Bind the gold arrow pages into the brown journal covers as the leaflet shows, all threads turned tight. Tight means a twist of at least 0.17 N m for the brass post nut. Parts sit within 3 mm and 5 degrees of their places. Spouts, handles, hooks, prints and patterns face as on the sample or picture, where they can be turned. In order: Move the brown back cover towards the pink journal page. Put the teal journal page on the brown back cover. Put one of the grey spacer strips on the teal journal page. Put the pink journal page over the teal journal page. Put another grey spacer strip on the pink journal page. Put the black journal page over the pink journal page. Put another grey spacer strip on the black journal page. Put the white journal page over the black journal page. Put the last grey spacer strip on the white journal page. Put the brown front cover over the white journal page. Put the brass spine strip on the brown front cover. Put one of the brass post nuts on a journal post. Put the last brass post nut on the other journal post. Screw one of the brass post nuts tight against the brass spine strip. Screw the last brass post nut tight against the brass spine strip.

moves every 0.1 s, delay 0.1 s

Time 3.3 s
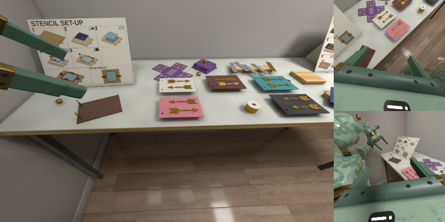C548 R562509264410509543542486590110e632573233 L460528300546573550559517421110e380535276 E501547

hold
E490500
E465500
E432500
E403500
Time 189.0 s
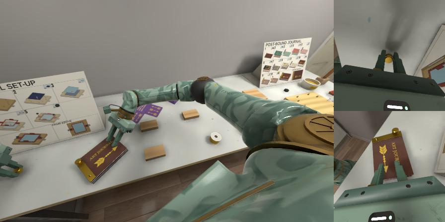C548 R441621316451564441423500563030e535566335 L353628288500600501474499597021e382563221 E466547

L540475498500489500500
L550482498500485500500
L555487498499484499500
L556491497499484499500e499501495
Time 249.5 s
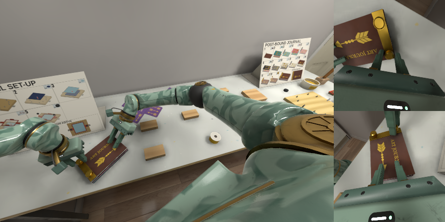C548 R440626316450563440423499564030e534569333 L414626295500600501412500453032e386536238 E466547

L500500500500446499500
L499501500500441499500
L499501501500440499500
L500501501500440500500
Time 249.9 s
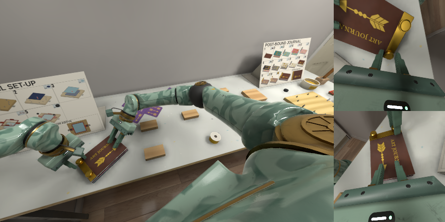C548 R440626316450563440423499564030e534569333 L414626295500600500476500403032e385539237 E466547

L500500500500440500500
L500500500501440500500
L499501501501440500500
L499501501500440499500
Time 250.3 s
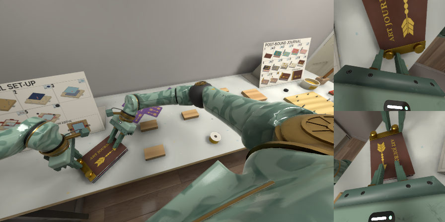C548 R440626316450563440423499564030e534569334 L414626295500600500560500420032e384543235 E466547

L499500501500441499500
L500500500500441500500
L500500500501440500500
L500501501501440500500
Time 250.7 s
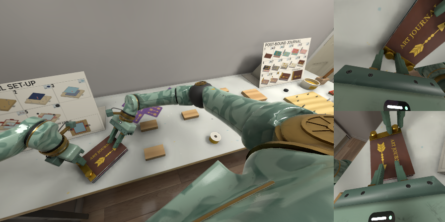C548 R440626316450563440423499564030e534569333 L414626295500600500600500495032e383548233 E466547

L499501501500440500500
L499501501500440500500
L500501500500440500500
L500501500500441499500
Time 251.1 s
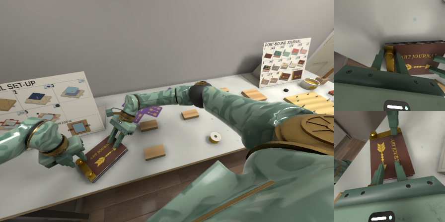C548 R440626316450563440423499564030e534569333 L414626295500600500567500575032e383553232 E466547

L499500501501441499500
L499500501500440500500
L500501501500440500500
L500501501500441500500
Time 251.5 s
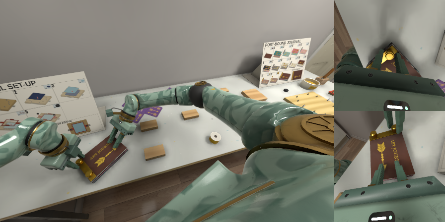C548 R440626316450563440423499564030e534569333 L414626295500600500485500599032e384559230 E466547

L499501500500440500500
L499501500500440500500
L500500501500441500500
L500500501500441500500
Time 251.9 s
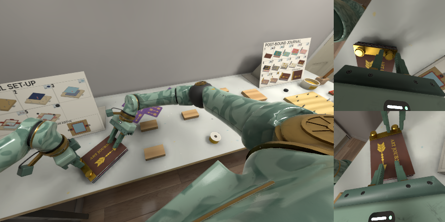C548 R440626316450563440423499564030e534569333 L414626295500600500414500551032e386565229 E466547

L500501501500454500500
L500501500500477500500
hold
L499500501
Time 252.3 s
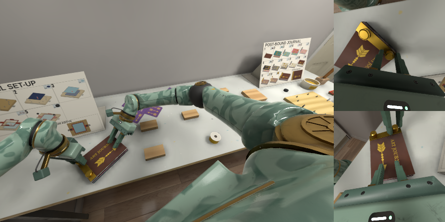C548 R440626316450563440423499564030e534569333 L414626295500600500401500510032e387569228 E466547

hold
L499500501500500500468
L500501501
hold
hold
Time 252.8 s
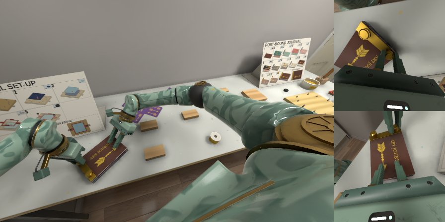C548 R440626316450563440423499564030e534569333 L414626295500600500401500511022e387569228 E466547

L499501502500513500494
L499501502500537500500
L499501501500554500500
L499501501500559500500
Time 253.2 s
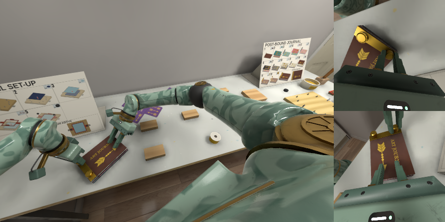C548 R440626316450563440423499564030e534569334 L414626295500600500410500544021e385565229 E466547

L499501501500559500500
L499501501499560501500
L499501501499560501500
L499501501500560501500
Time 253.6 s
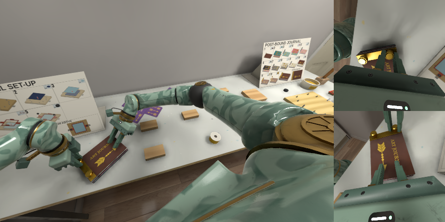C548 R440626316450563440423499564030e534569334 L414626295500600500477500597021e384559231 E466547

L499501501500559500500
L499501501500559500500
L499501501500560501500
L499501501500560501500
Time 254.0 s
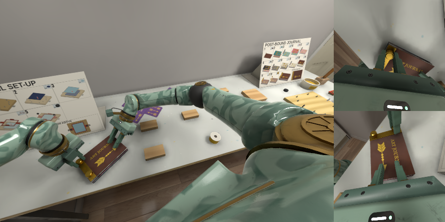C548 R440626316450563440423499564030e534569334 L414626295500600500561500580021e383553232 E466547

L499501501499560501500
L499501501499559501500
L499501501499559500500
L499501501499560500500
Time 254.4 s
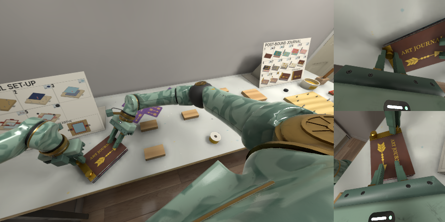C548 R440626316450563440423499564030e534569333 L414626295500600500600500504021e383548234 E466547

L499501501500560501500
L499501501500560501500
L500501501500560501500
L500501501500560501500
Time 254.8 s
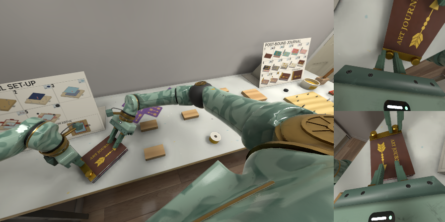C548 R440626316450563440423499564030e534569333 L414626295500600500566500425021e384544235 E466547

L500501501499560501500
L500501501499559501500
L500501501500559500500
L500501501500560500500
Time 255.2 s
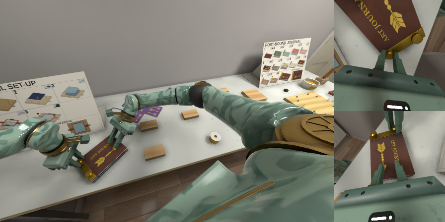C548 R440626316450563440423499564030e534569333 L414626295500600500485500401021e385539237 E466547

L500501501499552500500
L500501501499536500500
L500501501500524500500
L500501501500520500500
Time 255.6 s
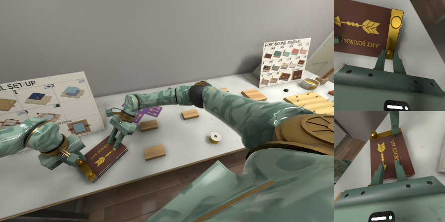C548 R440626316450563440423499564030e534569333 L414626295500600500427500431021e385537238 E466547

L500501501500520500500
L500501501500520500500
L499501501500516500500
hold
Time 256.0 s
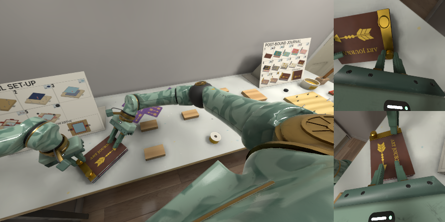C548 R440626316450563440423499564030e534569333 L414626295500600500411500455021e386536238 E466547

hold
hold
L500501501500500501511
hold
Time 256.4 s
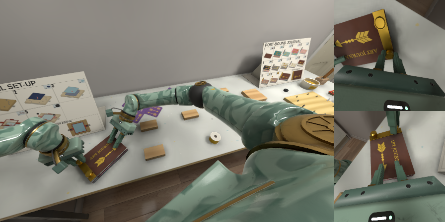C548 R440626316450563440423499564030e534569333 L414626295500600500409500458022e386536239 E466547

L499501501500500500500
L499500501
L499500501500487500500
L500500501500464500500
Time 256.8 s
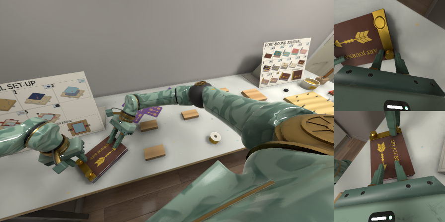C548 R440626316450563440423499564030e534569333 L414626295500600500410500456032e386536239 E466547

L500500500500447499500
L499500500500441499500
L499500501501440500500
L500501501501441500500
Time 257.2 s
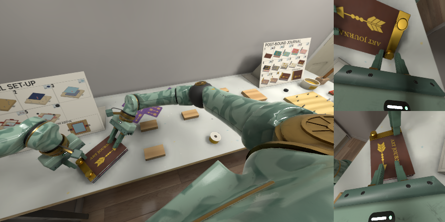C548 R440626316450563440423499564030e534569333 L414626295500600500466500406032e385540237 E466547

L500501500500441500500
L500500500500441499500
L499500501501441499500
L499501501500441500500
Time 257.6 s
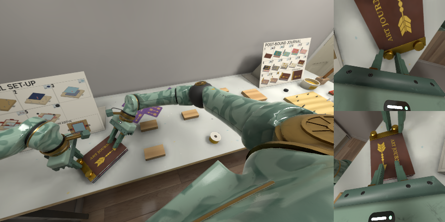C548 R440626316450563440423499564030e534569333 L414626295500600500550500414032e384544235 E466547

L500501501500453500500
L500500501500477500500
L500500501500494500500
hold
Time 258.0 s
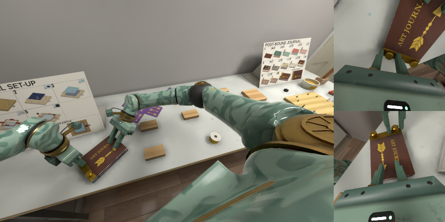C548 R440626316450563440423499564030e534569333 L414626295500600500587500451032e384546235 E466547

hold
L499500500500500500468
L499500499500504500484
L500501500500523500500
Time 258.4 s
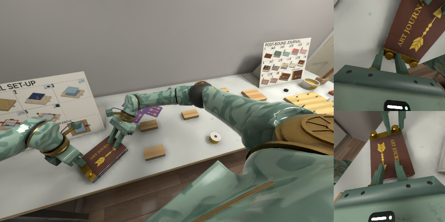C548 R440626316450563440423499564030e534569333 L414626295500600500587500451022e384546235 E466547

L500501500500544500500
L500501500499555500500
L500501500499554501493
L500501500500541500504
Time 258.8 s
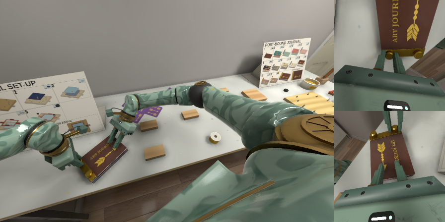C548 R440626316450563440423499564030e534569333 L414626295500600500542500409022e384542236 E466547

L500501500500528500500
L500501500500521500500
L500501500500519500500
L500501500500519500500
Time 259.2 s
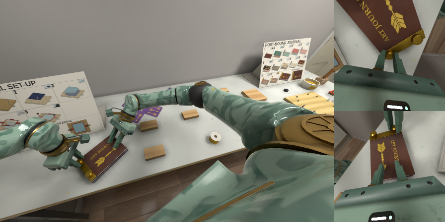C548 R440626316450563440423499564030e534569333 L414626295500600500502500400022e384540236 E466547

L499501500500519500500
L500501500500519500500
L500501500499519500500
L500501500499520500500
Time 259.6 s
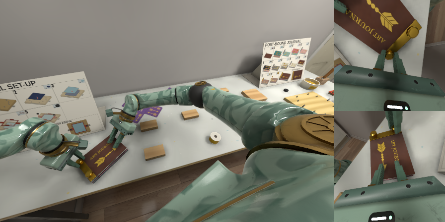C548 R440626316450563440423499564030e534569333 L414626295500600501475501403022e385539237 E466547

L500500501500498500500
hold
L499500501
hold
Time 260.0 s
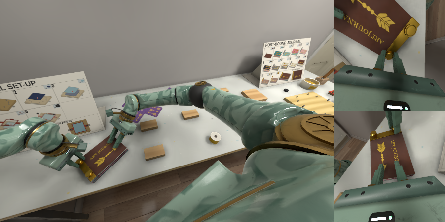C548 R440626316450563440423499564030e534569333 L414626295500600500473500404021e385539237 E466547

hold
L499500501500523500490
L499500501500542500500
L499500501500533500500
hold
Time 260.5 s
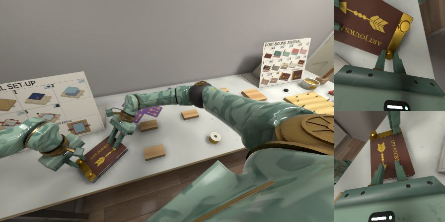C548 R440626316450563440423499564030e534569333 L414626295501600500442501419021e385538237 E466547

hold
hold
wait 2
L499500501500501500515
hold
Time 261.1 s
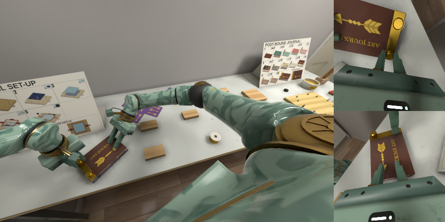C548 R440626316450563440423499564030e534569333 L414626295501600500438501422027e385538237 E466547

hold
hold
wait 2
R502502499 L500491501
R503491501 L499480500
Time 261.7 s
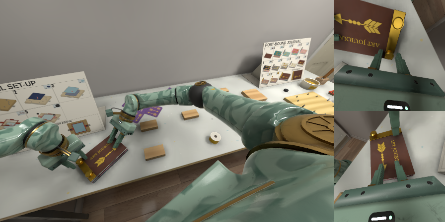C548 R440626316450563440423500564030e534569334 L414626295501600500437501422036e385537237 E466547

R507478508 L495471494
R513468516 L491466485
R518469523 L485467478
R520474527 L482472475
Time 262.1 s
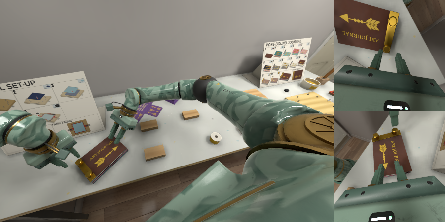C548 R444616321451564441423499564030e540562337 L411613291500600501437501422036e382528229 E466547

R517481523 L484480479
R512486516 L489487485
R506493507 L495493492
R502498502
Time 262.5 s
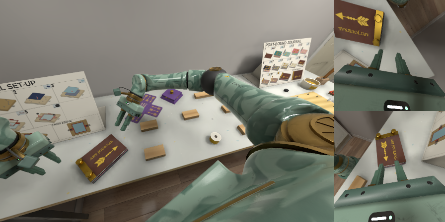C548 R451608329451564441423499564030e545558339 L405605283501600501437501422036e379524220 E466547

L500500499
hold
hold
hold
hold
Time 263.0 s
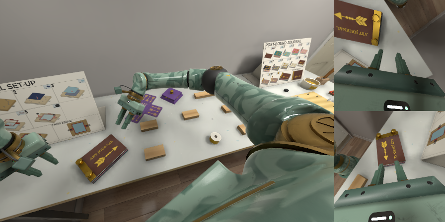C548 R451608329451564441423500563030e544558339 L405605283501600500437501422036e379524220 E466547

L501500499
hold
hold
hold
hold
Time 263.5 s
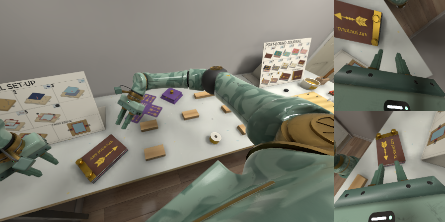C548 R451608329451564441423500563030e544558339 L405605283501600500437501422036e379524220 E466547

hold
hold
hold
hold
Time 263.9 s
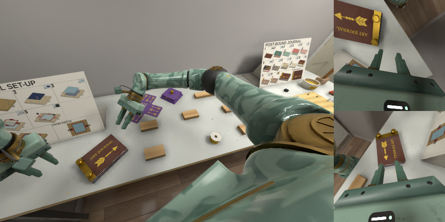C548 R451608329451564441423500563030e544558339 L405605283501600500437501422036e379524220 E466547

hold
hold
hold
hold
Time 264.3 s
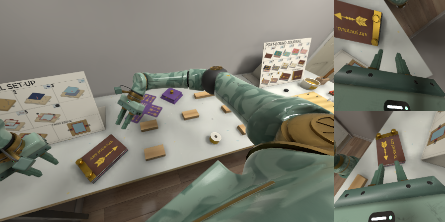C548 R451608329451564441423500563030e544558339 L405605283501600500437501422036e379524220 E466547

done
